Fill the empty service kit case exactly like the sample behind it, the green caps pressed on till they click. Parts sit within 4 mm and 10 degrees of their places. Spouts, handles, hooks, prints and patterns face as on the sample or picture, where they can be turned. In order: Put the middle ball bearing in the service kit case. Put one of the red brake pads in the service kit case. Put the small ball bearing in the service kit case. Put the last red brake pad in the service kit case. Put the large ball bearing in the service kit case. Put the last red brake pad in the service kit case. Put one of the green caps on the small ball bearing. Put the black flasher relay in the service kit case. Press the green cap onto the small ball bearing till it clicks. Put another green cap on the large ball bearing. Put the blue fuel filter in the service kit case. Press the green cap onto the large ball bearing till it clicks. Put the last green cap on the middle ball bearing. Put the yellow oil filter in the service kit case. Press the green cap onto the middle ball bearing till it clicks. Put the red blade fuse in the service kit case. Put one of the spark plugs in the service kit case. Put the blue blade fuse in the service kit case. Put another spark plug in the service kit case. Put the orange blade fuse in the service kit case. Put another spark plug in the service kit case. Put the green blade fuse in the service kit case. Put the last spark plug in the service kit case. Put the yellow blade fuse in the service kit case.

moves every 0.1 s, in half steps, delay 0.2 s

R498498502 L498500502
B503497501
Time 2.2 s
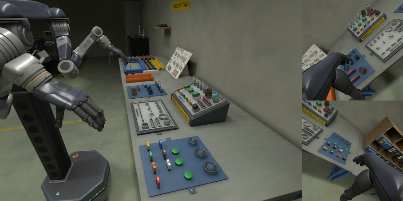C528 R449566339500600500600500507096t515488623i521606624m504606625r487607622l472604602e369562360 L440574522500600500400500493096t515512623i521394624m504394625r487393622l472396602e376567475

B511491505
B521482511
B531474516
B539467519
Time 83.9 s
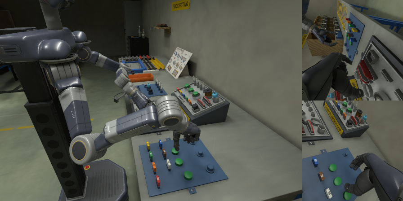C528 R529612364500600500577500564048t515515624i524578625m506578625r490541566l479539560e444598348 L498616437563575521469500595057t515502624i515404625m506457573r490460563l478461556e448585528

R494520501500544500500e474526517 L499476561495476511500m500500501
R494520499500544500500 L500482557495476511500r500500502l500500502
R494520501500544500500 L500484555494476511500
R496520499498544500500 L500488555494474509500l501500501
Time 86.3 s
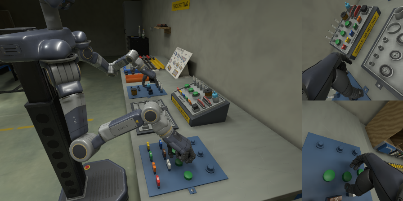C528 R527628364500600500595500470048t515515624i524578625m506578625r490541566l479539560e433614365 L497607506503598518401500515057t515502624i515404625m506456574r490460566l479461559e420592549

L496502563488476499500e469504510
L497502567490476500500
L497504569490476500500
R498498500 L497506569490476498500
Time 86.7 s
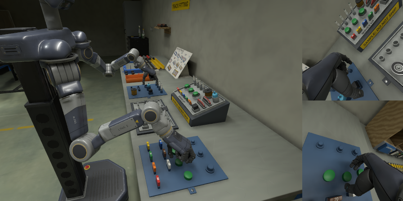C528 R527628364500600500595500470048t515515624i524578625m506578625r490541566l479539560e433614365 L497608521499600508400499495057t515502624i515404625m506456574r490460566l479461559e412594551

L498510565490480498500
L498514547492486498500
L497518524496492499500
L498512510
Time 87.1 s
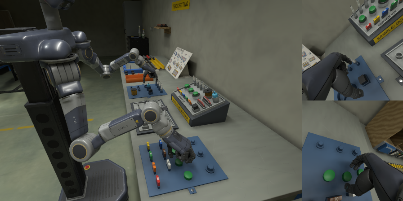C528 R527628364500600500595500470048t515515624i524578625m506578625r490541566l479539560e433614365 L497611534499600500402499480057t515502624i515404625m506456574r490460566l479461559e406597550

hold
hold
hold
hold
hold
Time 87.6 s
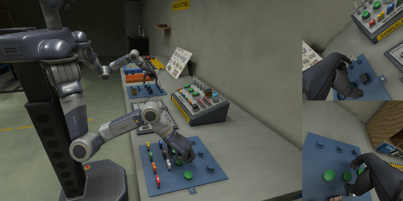C528 R527628364500600500595500470048t515515624i524578625m506578625r490541566l479539560e433614365 L497612535499600500402500479057t515502624i515404625m506456574r490460566l479461559e405598550

L498498498
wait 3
Lm500500501
Lt500502500i502497500m499499511
Lt500506500i505493500m498486535
Lt500508499i507492499m499463546
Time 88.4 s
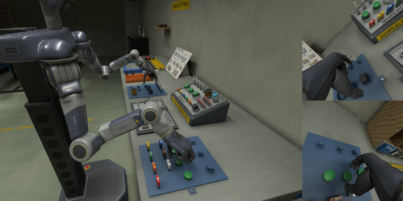C528 R527628364500600500595500470048t515515624i524578625m506578625r490541566l479539560e433614365 L497612535499600500402500479057t515502624i515404625m506456575r490460566l479461559e405598550

Lt500507499i507494499m501443536
Lm502452515
Li502497499
Lm500490500
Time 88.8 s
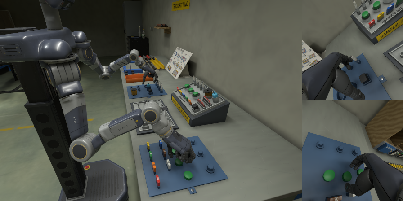C528 R527628364500600500595500470048t515515624i524578625m506578625r490541566l479539560e433614365 L497612535499600500402500479096t515512623i523396625m506404626r490460566l479461559e405598550

Lm500496500
R498504500
R498510500500500502500
R498516500
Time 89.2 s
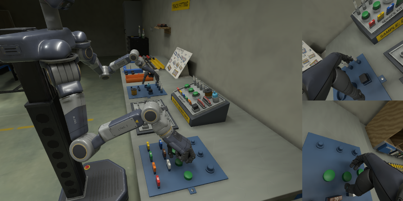C528 R527628364500600500595500470048t515515624i524578625m506578625r490541566l479539560e433614365 L497612535499600500402500479096t515512623i524396625m506394625r490460566l479461559e405598550

R500520500
R498518500
R498512500
R498508500
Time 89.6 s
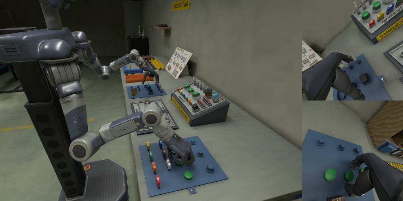C528 R527633364499600500595501470048t515515624i524578625m506578625r490541566l479539560e432615366 L497612535499600500402500479096t515512623i524396625m506393625r490460566l479461559e405598550

hold
hold
hold
R498500500t500505500i500495500m500495500 L498508500t500492501i500508500m500509500
L496516499t500489501i500512500m500512500
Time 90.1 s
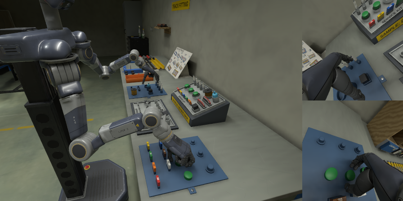C528 R527634364499600500595501470048t515515624i524578625m506578625r490541566l479539560e432615367 L497612535499600500402500479096t515512623i524396625m506393625r490460566l479461559e405598550

R498502500t500505500i500495500m500495500 L496526499t500487501i500512500m500512500e487508493
R498500500t500504500i500495500m500495500 L498532500t500488500i500511500m500512500e486512491
Rt500504500i500495500m500495500 L498534500t500488500i500513500m500512500e487516487
Ri500495500m500495500 L498530502t500488500i500512500m500512500e488514489
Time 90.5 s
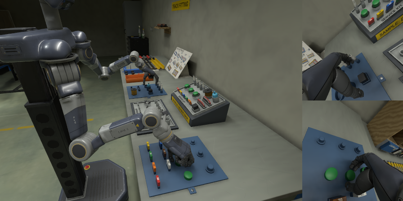C528 R527634363499600500595501470039t515520624i524573625m506574625r490541566l479539560e431615367 L497616535499600500402500479080t515501624i524408625m506405625r490460566l479461559e403599549

Rt500504500i500495500m500495500 L498520500t500488500i500506500m500512500
Rt500504500i500495500m500495500 L498512500t500496500i500505500m500505500
Rt500504500i500495500m500495500 Lt500497500m500505500
Rt500501500i500499500m500499500 L498500500t500502500i500501500m500501500
